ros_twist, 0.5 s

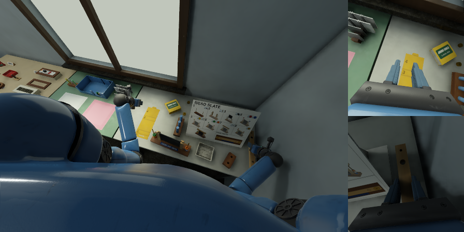R 474 -442 59, 59 0 -81, 1 -100 1, 31. L 507 412 187, 57 5 -82, 9 -100 0, 33. Base. Camera 94 19 868, 48 14 -87, 29 -96 0

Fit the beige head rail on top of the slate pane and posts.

right_twist: {linear: {x: 0.001, y: 0.000, z: 0.049}, angular: {x: 0.00, y: 0.00, z: 0.00}}
right_gripper: {position: 0.000}
left_twist: {linear: {x: 0.000, y: 0.000, z: 0.000}, angular: {x: 0.00, y: 0.00, z: 0.00}}
left_gripper: {position: 0.033}
cmd_vel: {linear: {x: 0.000, y: 0.000}, angular: {z: 0.000}}
